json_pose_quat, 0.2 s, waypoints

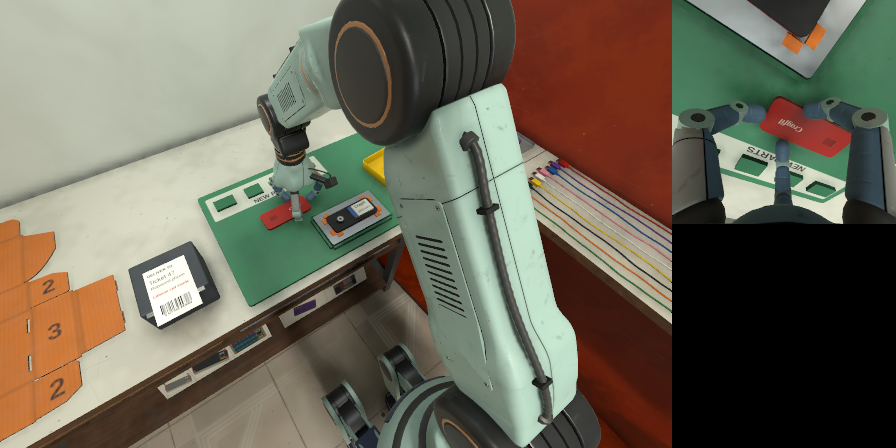R 493 -6 819, 0 0 -100, -2 100 0, 49, tips 0 -31 136, 30 15 138, -30 15 138. Base. Camera 46 171 1384, 50 -32 -81, -53 -84 0
{"arm": {"position": [0.493, -0.006, 0.819], "rotation": [0.001, 0.011, -1.000, 0.002], "gripper": 0.049, "thumb": [0.000, -0.031, 0.136], "index": [0.030, 0.015, 0.138], "middle": [-0.030, 0.015, 0.138]}, "base": [0.000, 0.000, 0.000]}

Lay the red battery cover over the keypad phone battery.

{"arm": {"position": [0.493, -0.006, 0.828], "gripper": 0.034, "index": [0.025, 0.014, 0.137], "middle": [-0.025, 0.014, 0.136]}}
